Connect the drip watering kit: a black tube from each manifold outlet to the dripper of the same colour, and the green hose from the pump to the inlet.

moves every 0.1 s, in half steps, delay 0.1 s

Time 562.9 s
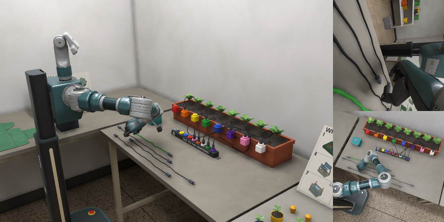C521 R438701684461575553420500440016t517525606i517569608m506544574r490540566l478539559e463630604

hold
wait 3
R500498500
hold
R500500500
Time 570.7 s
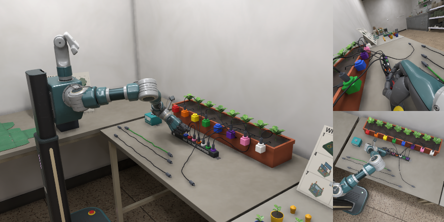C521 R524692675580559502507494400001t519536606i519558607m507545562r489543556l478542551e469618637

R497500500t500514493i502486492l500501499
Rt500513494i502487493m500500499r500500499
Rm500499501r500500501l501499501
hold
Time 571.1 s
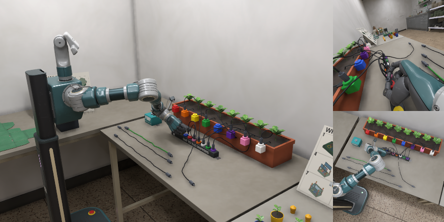C521 R524693675580559502507494400001t517535606i525557608m507546561r490544554l477543550e469619637

hold
Ri494490494m500500501
hold
hold
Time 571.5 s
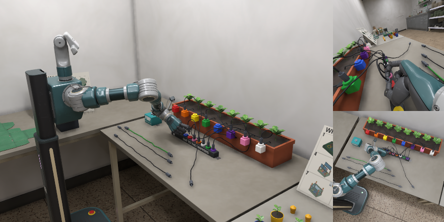C521 R524693675580560502507494400000t515536606i527556608m507545562r490544556l478542550e469619637

hold
hold
hold
hold
R496498501498500494500
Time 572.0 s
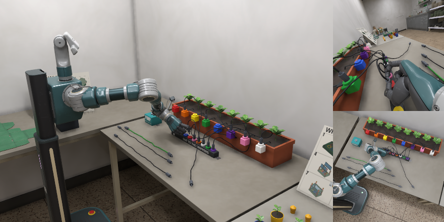C521 R524693675580560502507494400000t515536606i527556608m507545562r490544556l478542550e469619637

R494500502495498486500
R493500500493498480500
R493500500493498480500
R493500500495500482500
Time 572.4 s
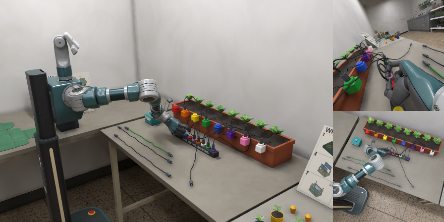C521 R523692675586552501507490401000t515536606i527556608m507545562r490544556l478542550e469620639

R494500499495500486500
hold
hold
hold
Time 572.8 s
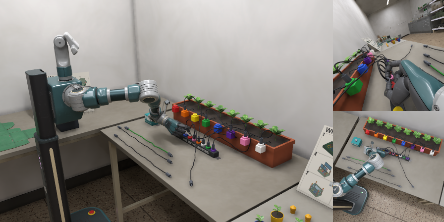C521 R523692674589545500507487401000t515536606i527556608m507545562r490544556l478542550e469622642

R497498500505500504500
R499500498512500506500
R502500496517500510500
R504500495518500515500
R502500496519500516500
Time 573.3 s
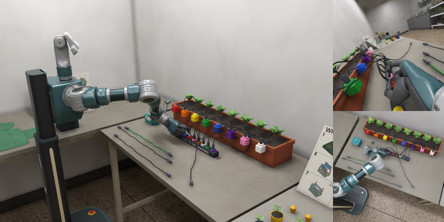C521 R523693674587549503507494400000t515536606i527556608m507545562r490544556l478542550e469621639

R501502494520500515500e499502457
R501502494520500515500e498512445
R503502493520498515500
R504500495519498513500
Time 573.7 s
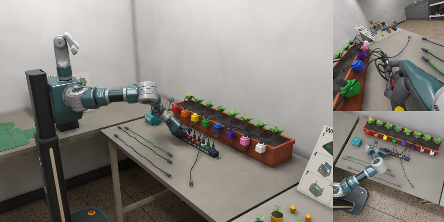C521 R524694673582557510507509401000t515536606i527556608m507545562r490544556l478542550e469621630

R502500496519496513500
R502500496518496515500
R501502494518498515500
R502500496515498511500
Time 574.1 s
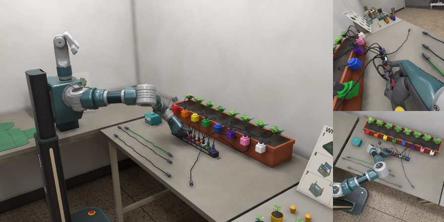C521 R524695673576562520507523403000t515536606i527556608m507545562r490544556l478542550e468621621

R500500497513498508500
R502504499508498504500
R499508498
R499512498
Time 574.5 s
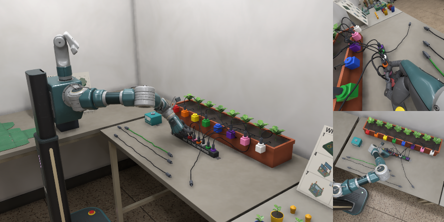C521 R525695672571565527506532405000t515536606i527556608m507545562r490544556l478542550e467621617

R497510500
R497514502t504516491i494487492r500499500
R497516502t504518489i494485490
R497518502t505520487i496481487
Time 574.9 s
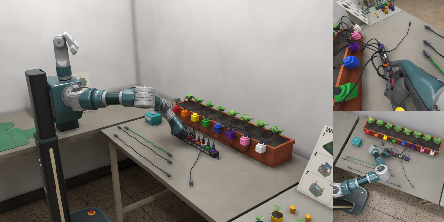C521 R525696672572564527507532406000t515536606i526557608m507545562r490544556l478542550e467621617

Rt506522485i502476481
Rt507525483i504473478
Ri505473477
hold
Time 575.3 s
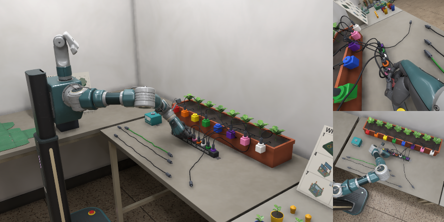C521 R526697672572564526506532405001t514537605i520559610m507545562r490543556l478542550e467622617

hold
hold
hold
hold
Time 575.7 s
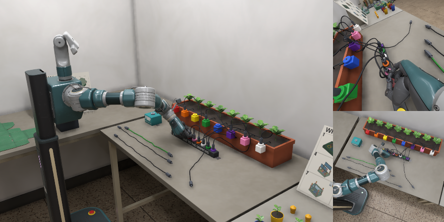C521 R526697672572564526507532405001t513537605i519559610m507545562r490543556l478542550e467622618

R489516508
R488524511
R488530514
R488534514
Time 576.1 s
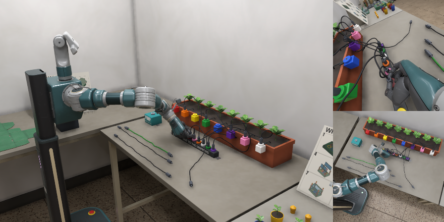C521 R526698672572564526507532405000t514537604i519560610m507545562r490543556l478542550e467622618

R486538512
R484540512
R484540512
Rt506523488i505473481
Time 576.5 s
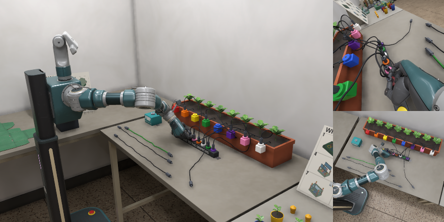C521 R527700673573564526507531405000t515538602i519559608m507545562r490543556l478542550e468624620

hold
hold
R486520505
R487510502
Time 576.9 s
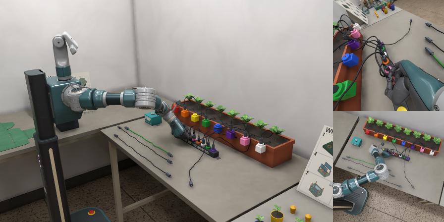C521 R526700673573564526506531405000t515538602i520560608m507545562r490543556l478542550e468624620

R487498499
R488490496
R489490498
Rt508523485i506472478
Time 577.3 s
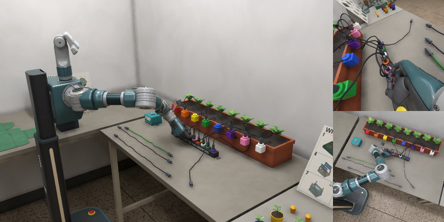C521 R526699673571565527507531405000t513539604i519560609m507545562r490543556l478542550e467623619

R488494501
hold
hold
Rt508520487i505474480m500500501r500500501l500500501
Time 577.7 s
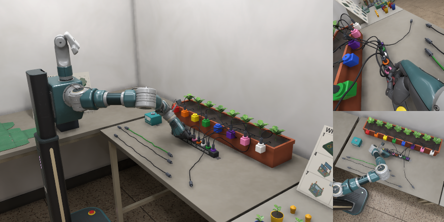C521 R526699673571565527507532405000t513539604i519560610m507545562r490543556l478542550e467623618

R489496498t506508496i502486490m500499505r500498503l501499503
Rt504492501i499503496m500499506r500497506l501498507
R490498500t504488503i499509498m500498508r500498508l501498505
Rt504486503i499510498m500499508r500499507
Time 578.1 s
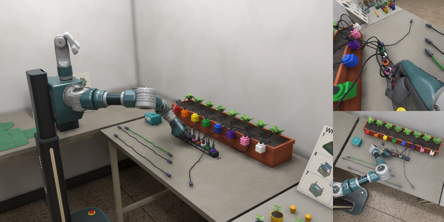C521 R526698673572564527507532405001t514536605i518560609m507544566r490541559l478541553e467623618

R488496501i499509499m500500506l500500502
R487484495t501496500i500503500l500500502
R478472489t500500499
R468458471500496503500i500498501l500500502
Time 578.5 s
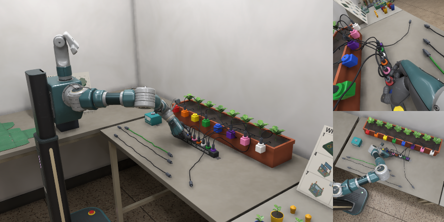C521 R524697673571565527507532405019t517523608i517571607m507543574r490540566l478540558e467622617

R464452452497490507500
R473458431493478515500t500501500
R486470417489468522500e446506382
R497482416485460528500
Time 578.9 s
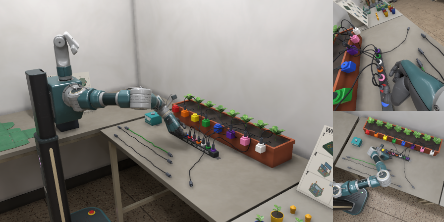C521 R518689664566569531512531406017t517524607i517569608m507544574r490540566l478540559e462619603

R502490420484458529500l501499500
R505494428484458529500
R507498427481458528500
R509500425480458527500
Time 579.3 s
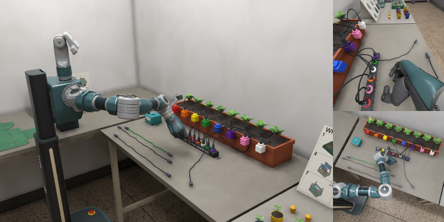C521 R517687648540583538532526409016t517525607i517569608m507544574r490540566l479539560e450622584

R510500424476458524500
R509500423474458523500
R508500424474458523500
R505502423472460522500
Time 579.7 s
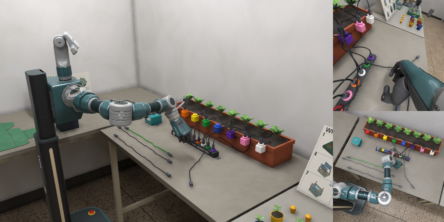C521 R518688632514593533553521418016t517525607i517569608m507544574r490540566l479539560e443625576

R503500424471460521500
R502500423468460517500
R502500423467458516500
R501502421466460514500
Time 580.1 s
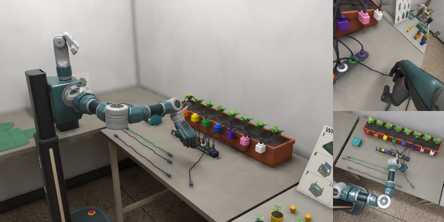C521 R518689616492599515572516432016t517525607i517569608m507544574r490540566l479539560e439627573

R499502422466460514500
R498502423464462511500
R496502422463460509500
R494502421463460506500
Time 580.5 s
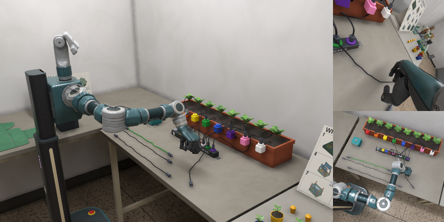C521 R518689599481597488587511451016t517525607i517569608m507544574r490540566l479539560e436629570

R494504421463462504500e465522478
R494508421462462502500e461526476
R495512423461462500500e461520476
R493520427462464498500
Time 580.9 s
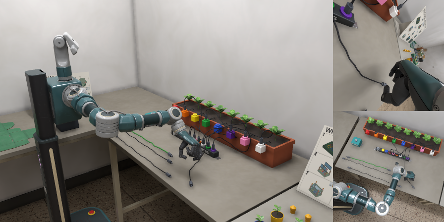C521 R517690582484590459596505474016t517525607i517569608m507544574r490540566l479539560e429633566

R492526433465466495500
R494534446472472495500e471496484
R496540459480480497500e484492492
R496538476489490498500e499492498
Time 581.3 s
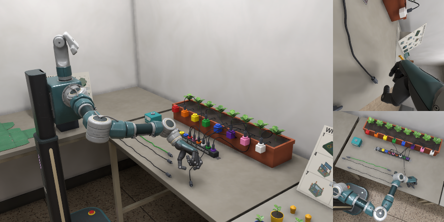C521 R516695567497577437600501497016t517525607i517569608m507544574r490540566l479539560e422634562

R498530490496496498500e504496502
R498516497e507494503
hold
hold
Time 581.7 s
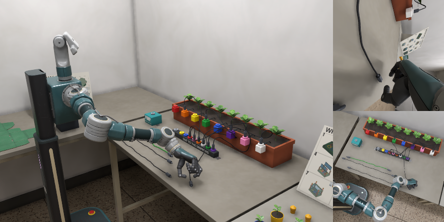C521 R516701564502574433600500502016t517525607i517569608m507544574r490540566l479539560e421633562

R497498502
hold
R498504501
R501512502501500502500
R504520502500498503500
